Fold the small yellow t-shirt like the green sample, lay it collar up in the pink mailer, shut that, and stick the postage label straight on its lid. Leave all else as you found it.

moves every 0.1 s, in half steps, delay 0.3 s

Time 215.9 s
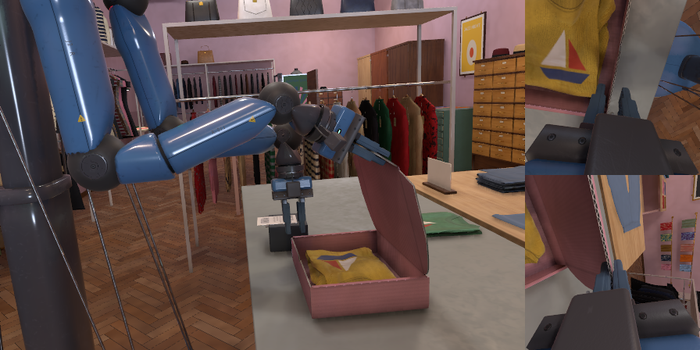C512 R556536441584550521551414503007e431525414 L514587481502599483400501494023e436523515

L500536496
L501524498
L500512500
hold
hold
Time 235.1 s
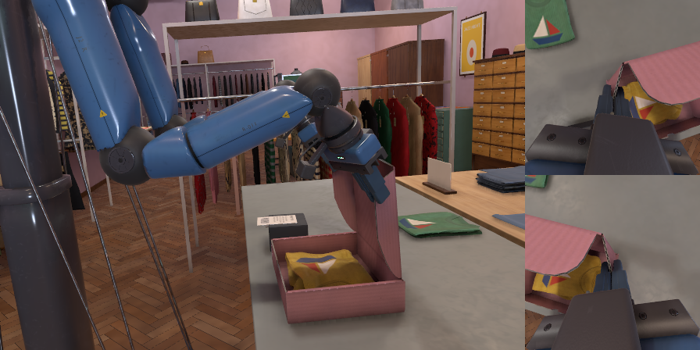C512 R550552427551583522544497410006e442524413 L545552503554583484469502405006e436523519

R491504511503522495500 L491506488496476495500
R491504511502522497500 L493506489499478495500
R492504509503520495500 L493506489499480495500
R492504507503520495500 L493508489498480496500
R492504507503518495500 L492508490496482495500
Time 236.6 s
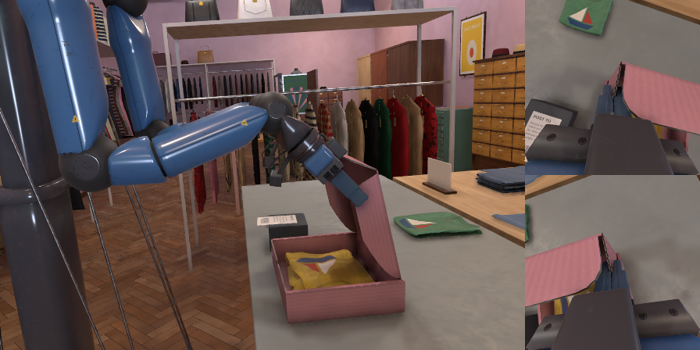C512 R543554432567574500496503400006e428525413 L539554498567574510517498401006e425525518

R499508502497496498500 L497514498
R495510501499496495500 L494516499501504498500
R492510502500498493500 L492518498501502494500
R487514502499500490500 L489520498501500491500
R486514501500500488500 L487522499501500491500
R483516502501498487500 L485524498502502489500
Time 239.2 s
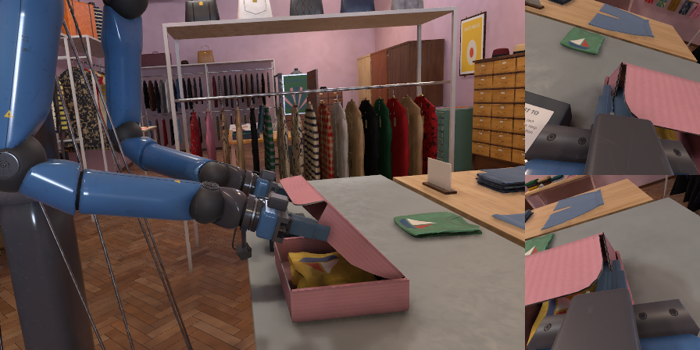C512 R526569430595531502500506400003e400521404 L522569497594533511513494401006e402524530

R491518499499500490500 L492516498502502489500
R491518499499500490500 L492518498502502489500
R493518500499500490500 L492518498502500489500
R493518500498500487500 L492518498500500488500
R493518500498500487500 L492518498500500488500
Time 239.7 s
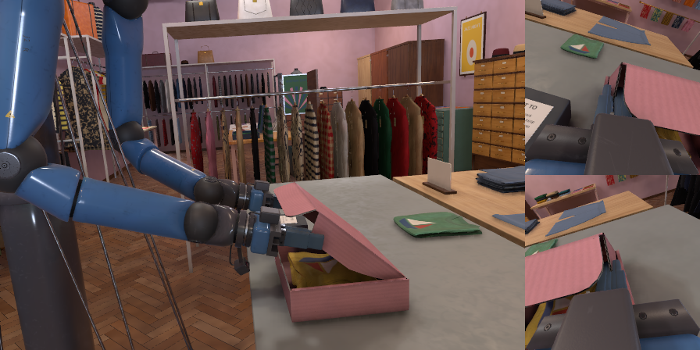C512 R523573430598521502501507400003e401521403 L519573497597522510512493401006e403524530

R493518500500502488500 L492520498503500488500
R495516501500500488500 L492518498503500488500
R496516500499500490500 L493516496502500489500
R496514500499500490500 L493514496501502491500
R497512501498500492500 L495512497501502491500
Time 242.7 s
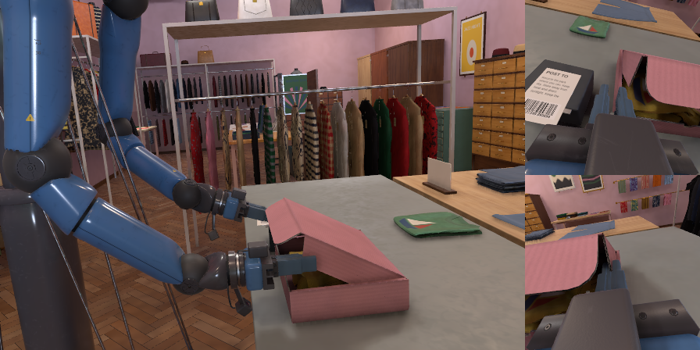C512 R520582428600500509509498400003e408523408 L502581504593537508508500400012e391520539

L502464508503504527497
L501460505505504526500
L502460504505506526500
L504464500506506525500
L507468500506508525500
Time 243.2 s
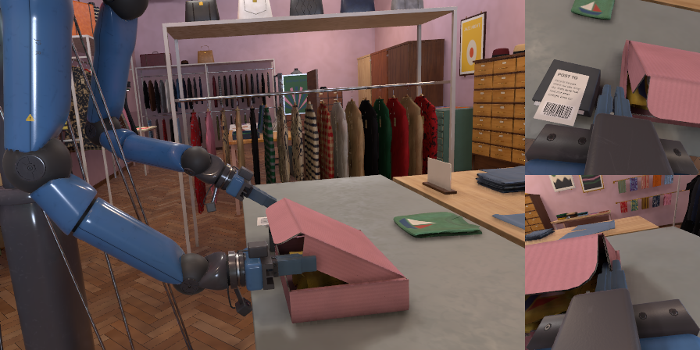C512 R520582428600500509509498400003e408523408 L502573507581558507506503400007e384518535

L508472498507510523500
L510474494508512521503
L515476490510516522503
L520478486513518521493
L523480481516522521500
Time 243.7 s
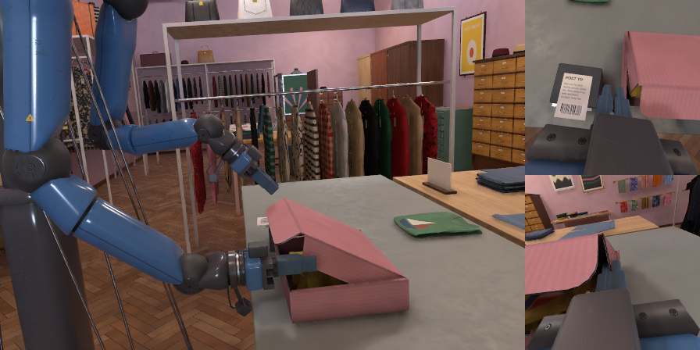C512 R520582428600501509509498400003e408523408 L504563507566575505497510401007e388520530

L525484477516524521500
L526488476514524520500
L529492475512524519500
L531498471512526516500
L534500466512526516500
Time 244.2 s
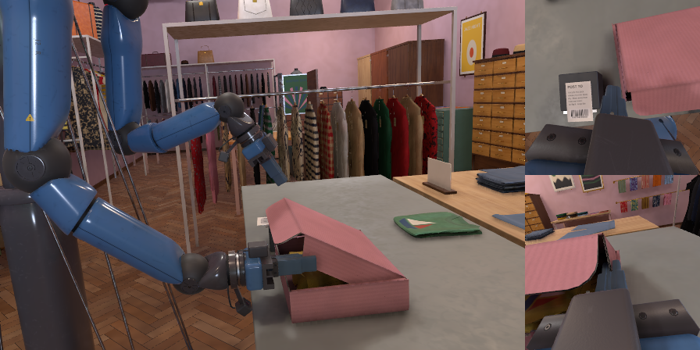C512 R520582428600501509509498400003e408523408 L510558502551586504474519405000e404524525

L539504458512526516500
L543506451512528516500
L542508448510530515500
L542510448508530514500
L542512452508530514500
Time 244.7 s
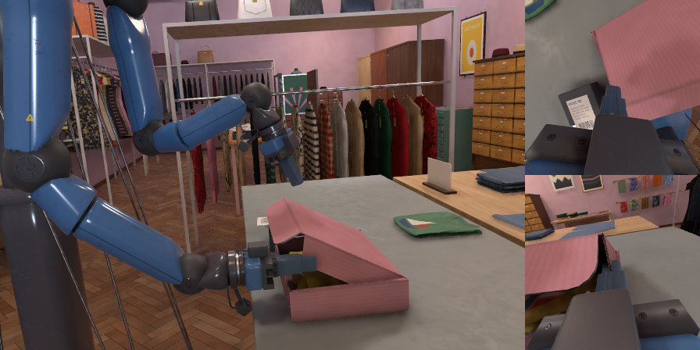C512 R520582428600501509509498400003e408523408 L521559491536593503446524419000e427525517

L539512458507530511500
L536514463507530508500
L535520465507532508500
L534528466507534508500
L534532469507536508500
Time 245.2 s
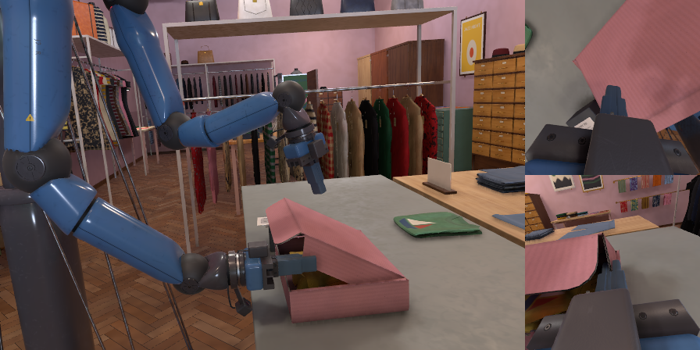C512 R520582428600501509509498400003e408523408 L531562480526597502425522438000e442521510

L531532471507534508500
L526528476505528507500
L520522482504520505500
L513514489502514504500
L506506494
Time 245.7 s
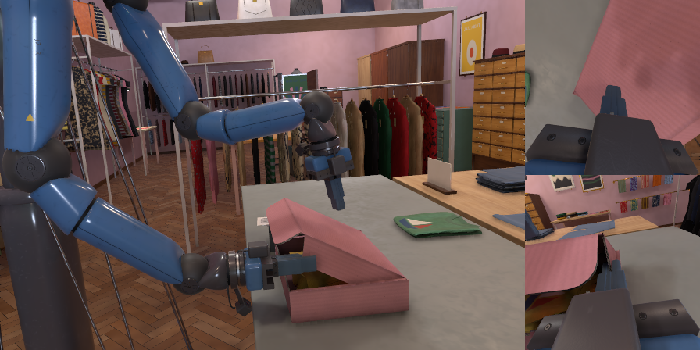C512 R520582428600501509509498400003e408523408 L541571471517599502406517469000e458514502

L500500500500502500500
hold
hold
L500504500500502500500
L501510498500506500500
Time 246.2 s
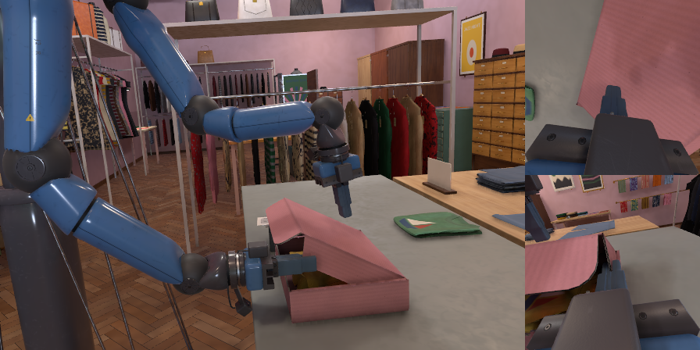C512 R520582428600501509509498400003e408523408 L543573469515599502404515475000e461512501

L502518497500512500500
L503522495502514501500
L501524494502514501500
L500524496502516501500
L499524497502512501500
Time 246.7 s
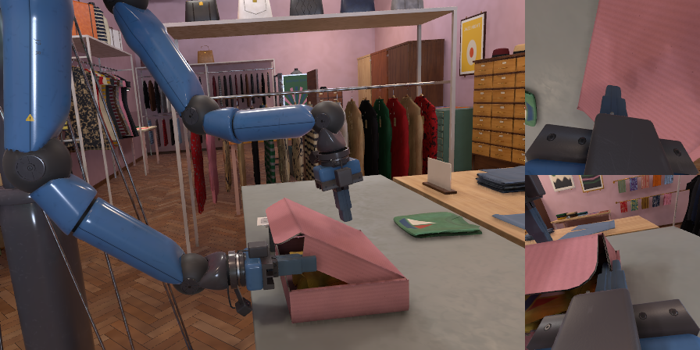C512 R520582428600501509509498400003e408523408 L543576469515599501403515482000e461512501

L501520498502508501500
L501514498
L501510498
L500508500
R500496500499500497513 L500508500
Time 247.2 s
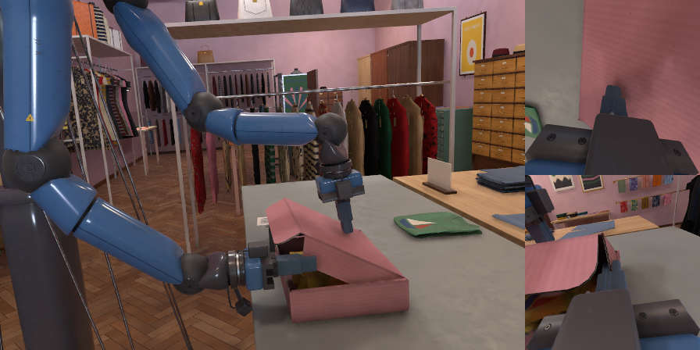C512 R520582428600501509509498400003e408523408 L543582468514599501401514492000e463510500

L499508502
hold
L499508502
R498502499
R492502498502502501500
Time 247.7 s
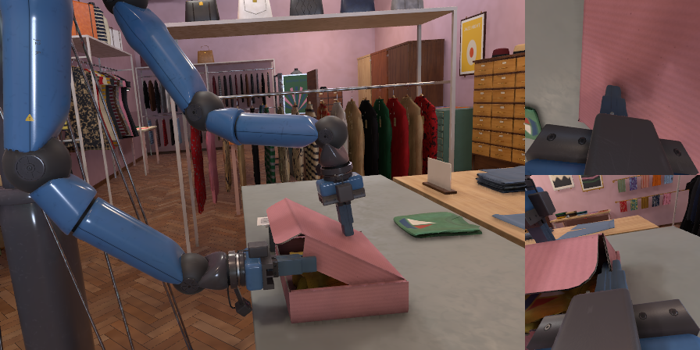C512 R520581428600501509509497400011e408523408 L543583468514599501401515493000e464509499

R482502499502504504500
R470504499502506508500
R464504498503508511500
R463504497502506513500
R464506498501504514497
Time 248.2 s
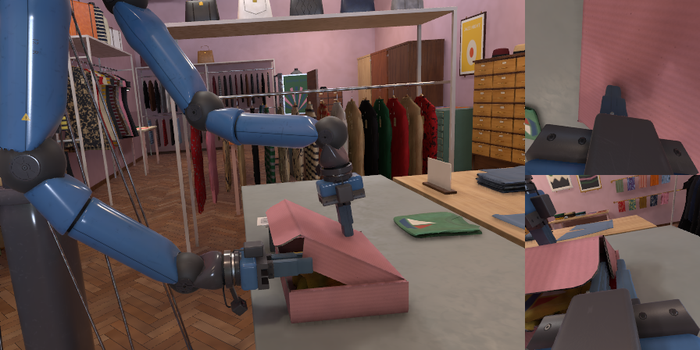C512 R517582428600502507507498400016e407523407 L543583468514599501401514493000e464509499

R471506502500502516500
R477506503499500518496
R481506505500500521500
R482506508500500523500
R481508512499500525500
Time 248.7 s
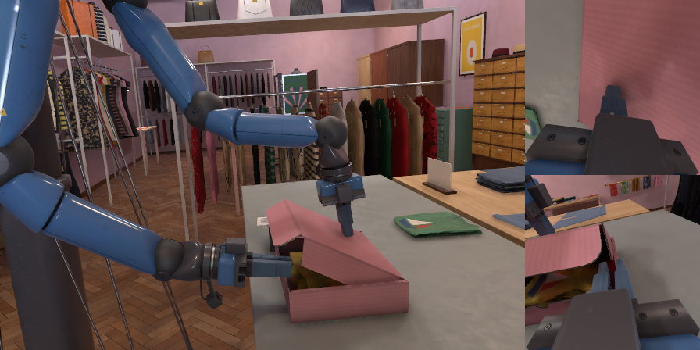C512 R507583428598517503503500400012e398519397 L543583468514599501401514493000e464509499

R483506513498498527500
R483504513500498528500
R483502513501498526497
R483500513499498525500
R483496513499498525500
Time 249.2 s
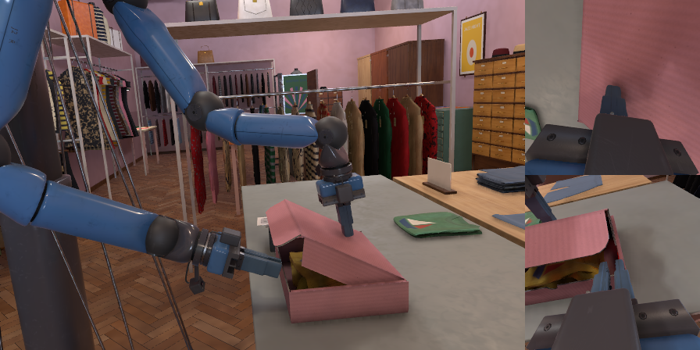C512 R502585430593538503503500400012e395517391 L543583468514599501401514493000e464509499

R480490514498498527496
R479486516498498527500
R481482517498496524500
R484478516499496522495
R487478518500498521500
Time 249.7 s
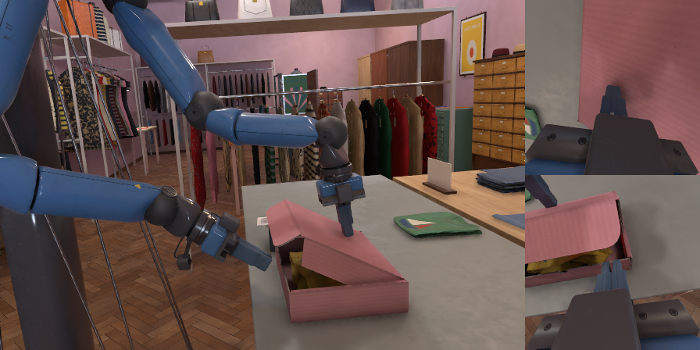C512 R497583434581559504505500400005e392515387 L543583468514599501401514492000e464509499

R492478521500498516500
R499476522498498511500
R502474524499500509500
R504470528500500507500
R506468529499500506500
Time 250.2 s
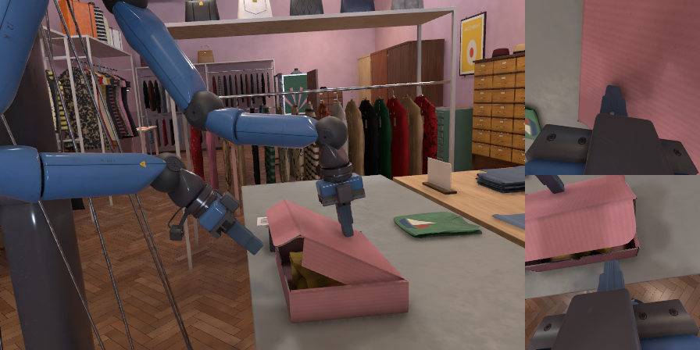C512 R493577439569573505508500400000e393515386 L543583468514599501401514492000e464509499

R508468530499500506500
R509468528500502504500
R508470526500502504500
R506474522500500504500
R506482517
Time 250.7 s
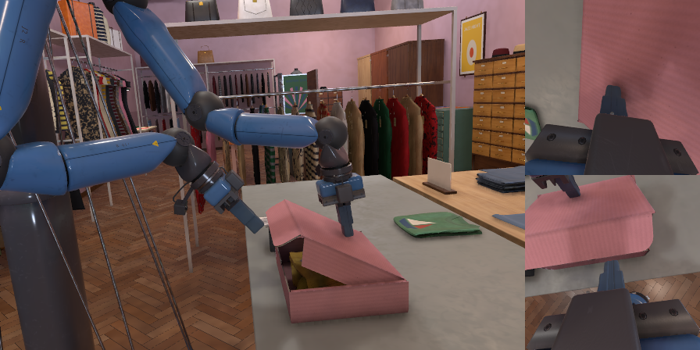C512 R494567448564577505507500400000e401518388 L543583468514599501401514492000e464509499

R506490510
R504494505
hold
hold
R505504507 L499508502
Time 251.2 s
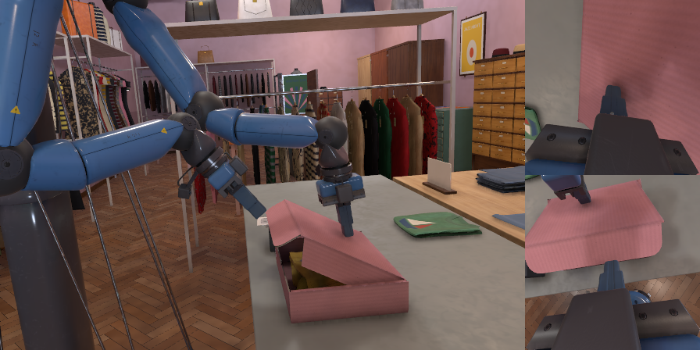C512 R495563451562578505507500400000e405520390 L543583468514599501401514492000e464509499

R510508515 L498510503499500502500
R515514522501500503500
R516520528 L501506503
R518520529 L501506503
R517520526
R512520519
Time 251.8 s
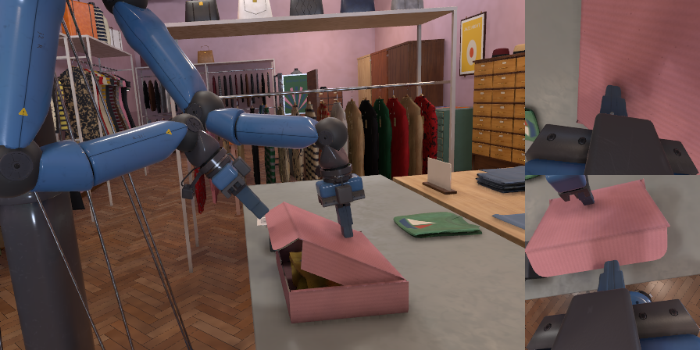C512 R498565455562579505507500400000e408522394 L543584468514599501401514493000e464509499

R510518515
R507516511
R505512507
R503510502 L499506502
R502510501
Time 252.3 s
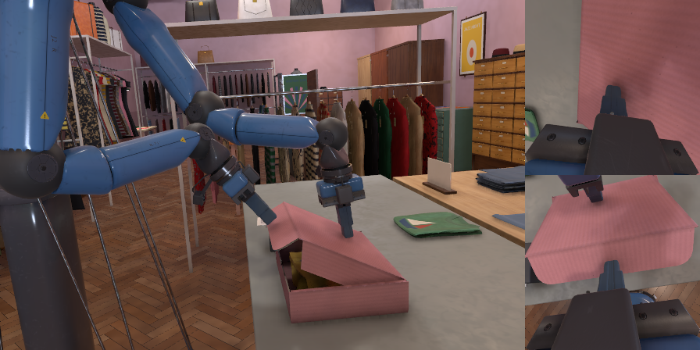C512 R501571461561579505507500400000e413523398 L543584468514599501401514492000e464509499

R502510501 L499508502
R500510500 L496508502
R500512500
R500514500 L496508502
R500514500
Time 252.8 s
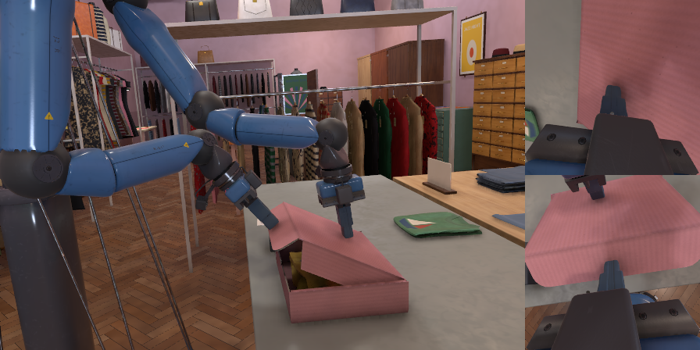C512 R501573462561579505507500400000e413523399 L543584468514599501401514492000e464509499

R500514500 L499506502
R502512501 L499506502
R502512501 L499506502
R502514501
R502514501 L499506502
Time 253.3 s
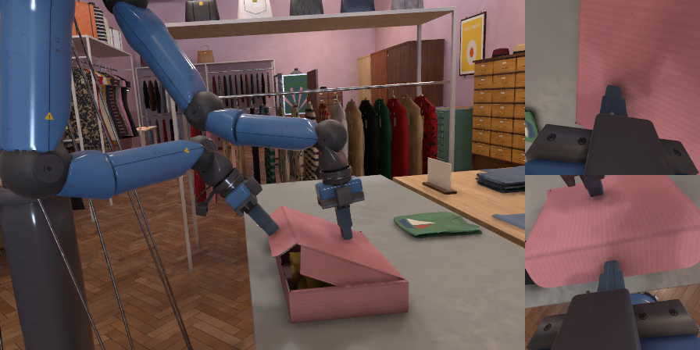C512 R501577461561579505507500400000e413523399 L543585468514599501401514492000e464509499

R503512499
R503512499 L497504501
R504514500 L497504501
R506514501 L497504501
R506512501
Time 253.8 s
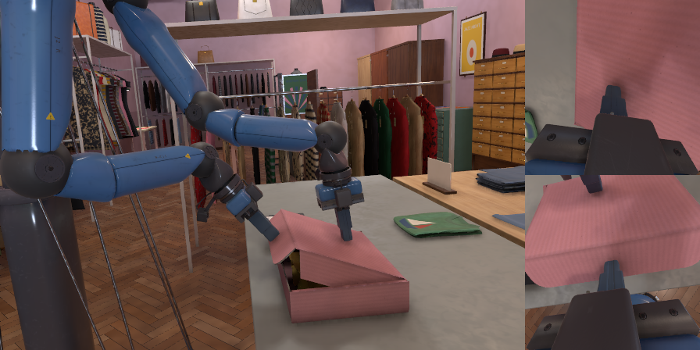C512 R502580462561579505508500400000e414523399 L543586468514599501401514492000e464509499

R507510500 L497502501
R509510501 L498502499
R508510502 L498504499
R508508502
R509508501
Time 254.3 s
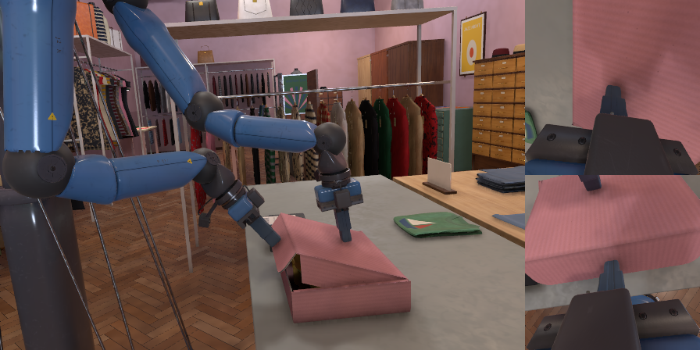C512 R502583462561579505507500400000e414524400 L542587468514599501401514492000e463510500

R509508501 L498504499
R508508502
R508506502
R508506502 L497504501
R506508501
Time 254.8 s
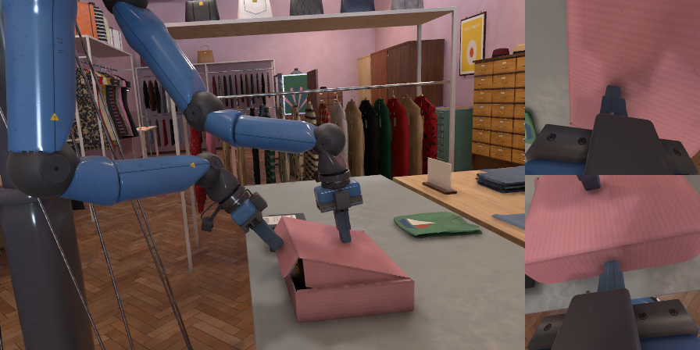C512 R504586462561579505507500400000e415524401 L542587468514599501401514493000e463510499

R506506501 L497504501
R506506501
R506504501
L500502500
hold
